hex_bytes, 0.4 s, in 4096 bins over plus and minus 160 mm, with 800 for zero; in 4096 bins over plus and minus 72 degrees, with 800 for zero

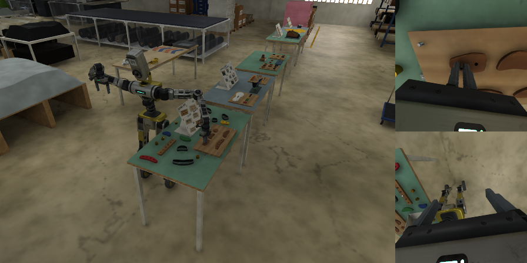R -802 862 1959, 0 100 0, -89 0 45, 110. L 82 1264 1791, 0 100 0, 66 0 75, 10. Base. Camera 1313, 1 54 84, 100 -1 0

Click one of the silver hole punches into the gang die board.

8008008008008008000007F7802859800800800FFF800800800
